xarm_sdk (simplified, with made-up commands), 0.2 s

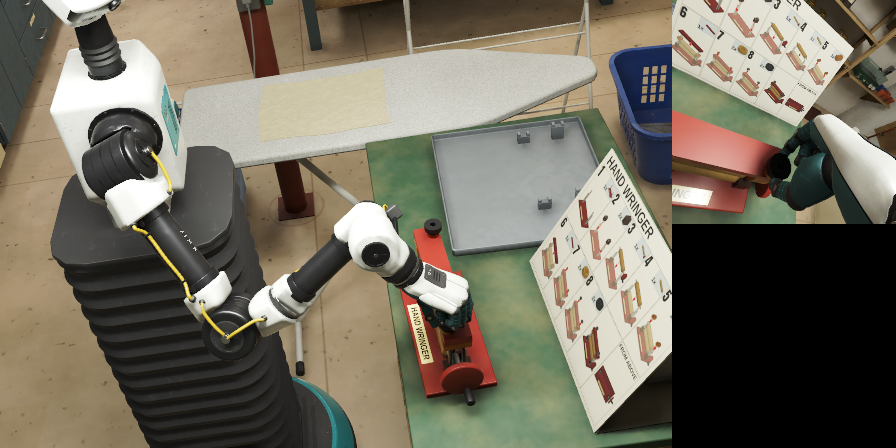R 512 -381 178, -1 0 -100, 98 -22 0, 15, tips 14 27 124, 15 69 125, 6 45 75, -10 41 66, -21 40 60. Base. Camera 405 -1348 1291, -4 75 -66, 99 -7 -14
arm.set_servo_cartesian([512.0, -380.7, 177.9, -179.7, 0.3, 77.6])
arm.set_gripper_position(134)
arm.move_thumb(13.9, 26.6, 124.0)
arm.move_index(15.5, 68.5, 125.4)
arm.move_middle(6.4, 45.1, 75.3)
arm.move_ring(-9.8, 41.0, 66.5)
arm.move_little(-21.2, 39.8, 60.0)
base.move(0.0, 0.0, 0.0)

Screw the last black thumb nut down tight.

arm.set_servo_cartesian([511.7, -380.2, 178.5, -179.7, 0.3, 77.5])
arm.set_gripper_position(177)
arm.move_thumb(15.9, 21.6, 124.0)
arm.move_index(13.5, 72.5, 125.4)
arm.move_middle(6.4, 45.1, 74.5)
arm.move_ring(-9.8, 41.0, 65.7)
arm.move_little(-21.0, 39.9, 60.1)
